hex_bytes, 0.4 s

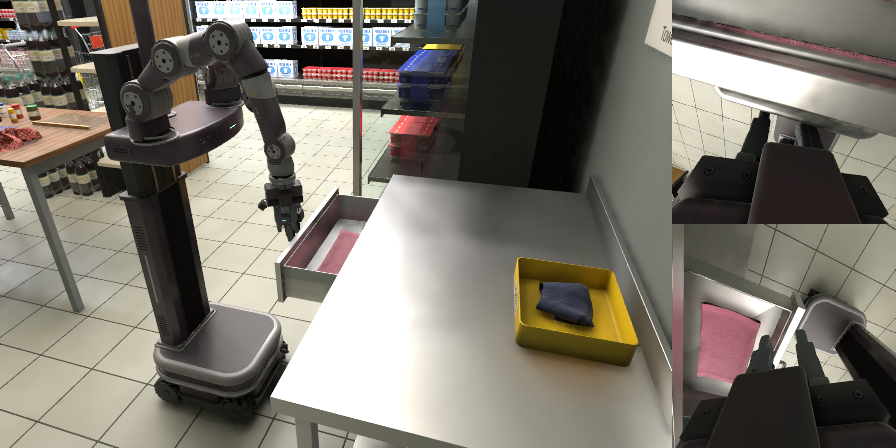R -149 602 1109, 0 100 0, -97 0 -25, 30. L -162 790 1384, 7 97 23, -31 24 -92, 34. Base. Camera 1533, -1 48 88, 100 2 0

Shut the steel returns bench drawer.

800800800800800800ADDC378148086628987EB9D8800800800
